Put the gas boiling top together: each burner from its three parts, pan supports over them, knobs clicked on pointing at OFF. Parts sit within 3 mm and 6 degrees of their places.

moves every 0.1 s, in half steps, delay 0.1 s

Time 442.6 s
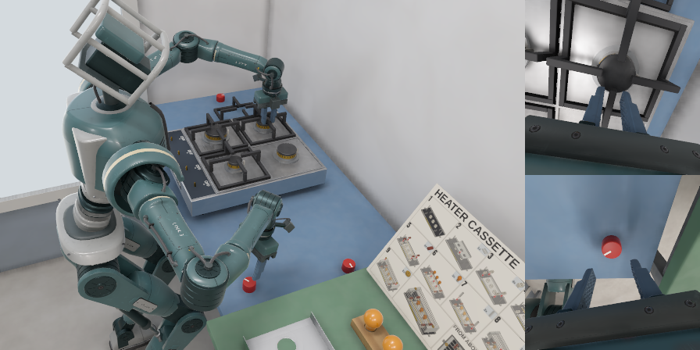C539 R505750455483598487562500422054e483688394 L519735615497600508591500540025e446668622

L487454531
L472454561496500499500
L461474587e454492532
L455500600496502499500e452504535
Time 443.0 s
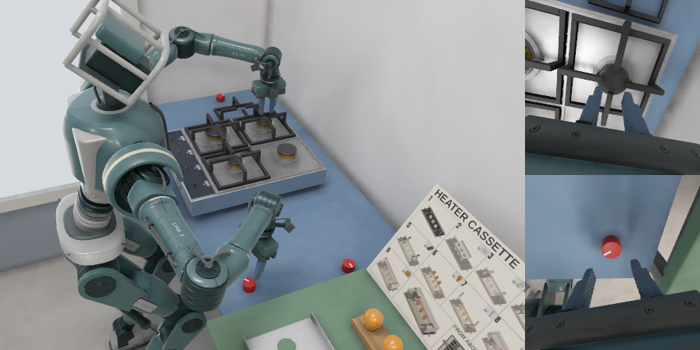C539 R505750455483598487562501422054e483688394 L516726621497600507591500540030e442665624

L453518605496502499500e453514534
L453528605496500499500e457520529
L455536603497500497500
L456542599497500497500
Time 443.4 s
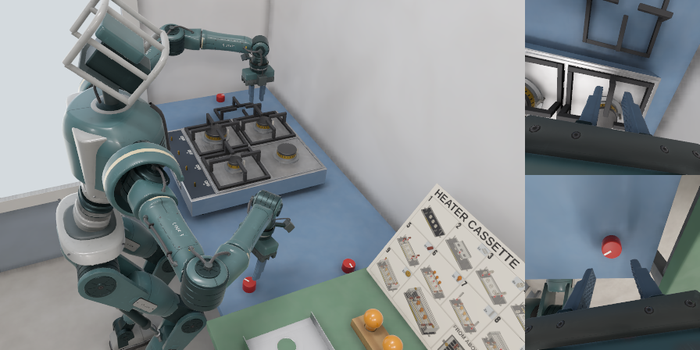C539 R505749455483598487562500422054e483688394 L506729643498600504592500540030e432668631

L458548593496500499500
L464552582
L475546557498500499500
L487534531
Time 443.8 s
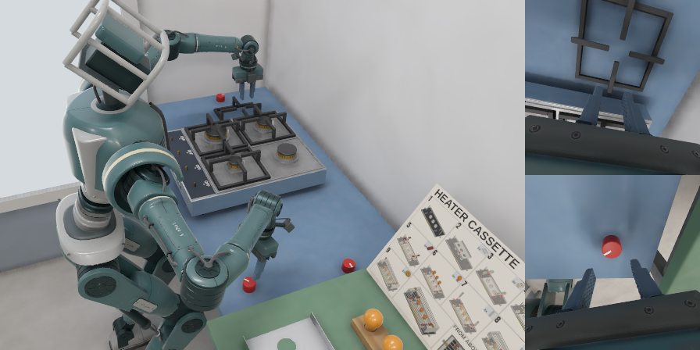C539 R505749455483598487562500422054e483688394 L498739663499600501592500540030e428675635

L495518512
hold
hold
hold
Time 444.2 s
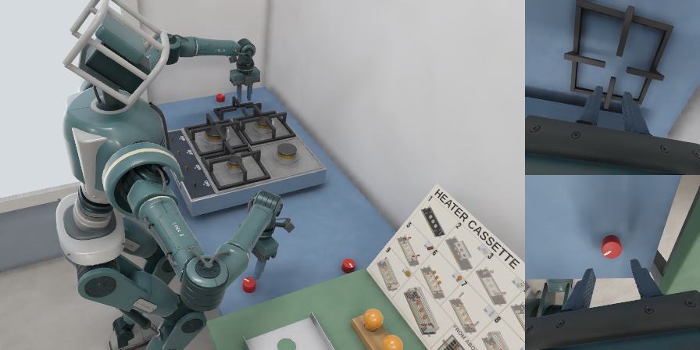C539 R505749455483598487562500422054e483688394 L496743667500600500592500540030e428677635

L500526500
L500554500
L501562498
L501550498
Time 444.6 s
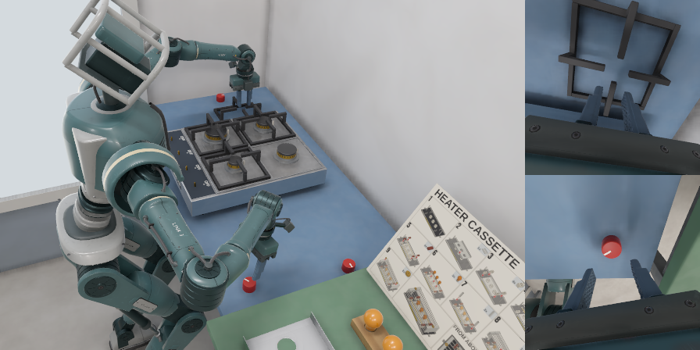C539 R505750455483598487562500422054e483688394 L496751667500600500592500540030e429680635

L501534498
L500520500500500500470
L500510500
hold
